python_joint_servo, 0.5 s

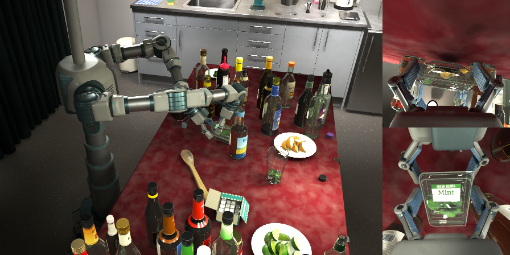R joints 95 7 -115 37 -53 91 -130, 599 -104 963, -31 13 -94, 41 91 -1, 87. L joints 101 6 -124 93 42 -40 100, 575 -98 929, 60 -37 -71, 40 91 -13, 95. Torso joints 385. Camera 215 -1507 1963, 14 81 -57, 98 -17 0
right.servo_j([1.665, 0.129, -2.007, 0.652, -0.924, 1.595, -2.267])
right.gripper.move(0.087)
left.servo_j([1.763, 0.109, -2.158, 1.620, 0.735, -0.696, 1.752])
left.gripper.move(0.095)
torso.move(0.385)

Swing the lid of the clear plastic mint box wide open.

right.servo_j([1.657, 0.116, -2.008, 0.627, -0.923, 1.612, -2.275])
right.gripper.move(0.096)
left.servo_j([1.763, 0.108, -2.158, 1.620, 0.736, -0.696, 1.751])
left.gripper.move(0.056)
